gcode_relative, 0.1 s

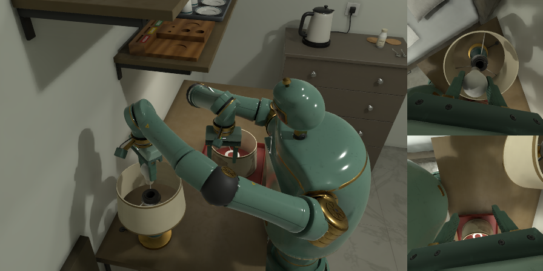R 325 -57 315, 0 0 -100, 99 -11 0, 70. L 561 29 347, -1 0 -100, 56 -83 -1, 43. Base. Camera 450 787 1083, -6 -78 -62, -100 6 1

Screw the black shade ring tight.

T2 G91 G1 X1.3 Y-4.9 Z-1.1 A0.2 B-0.1 C-0.2 S35.8
